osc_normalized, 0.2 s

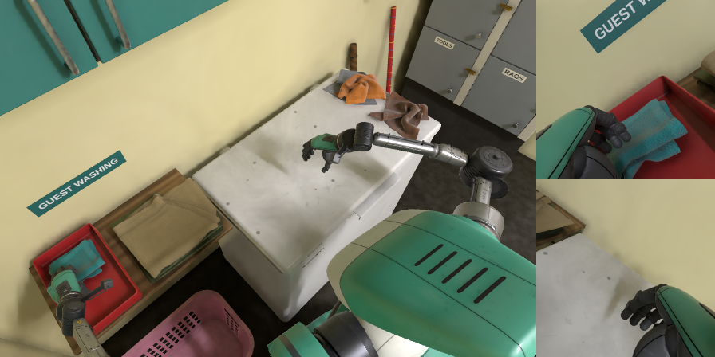R 521 -203 1001, 4 14 -99, 97 25 7, 55, tips 15 12 124, 21 82 125, 4 82 125, -13 82 121, -28 84 109. L 639 600 893, 38 2 -92, -91 -17 -38, 63, tips 14 -2 124, 21 -80 125, 4 -80 125, -13 -80 121, -28 -83 109. Base. Camera 26 268 1906, 49 -28 -83, -55 -83 -4

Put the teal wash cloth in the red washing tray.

[0.000, 0.000, 0.000, 0.000, 0.000, 0.000, -0.14, 0.000, 0.000, 0.000, 0.000, 0.000, 0.000, 0.000, 0.000, 0.000, 0.000, 0.000, 0.000, 0.000, 0.000, 0.000, -0.047, -0.011, 0.126, -0.010, 0.051, 0.001, -0.13, 0.003, -0.067, 0.000, 0.000, 0.000, 0.000, 0.000, 0.000, 0.000, 0.000, 0.000, 0.000, 0.000, 0.000, 0.000, 0.000, 0.000, 0.000]
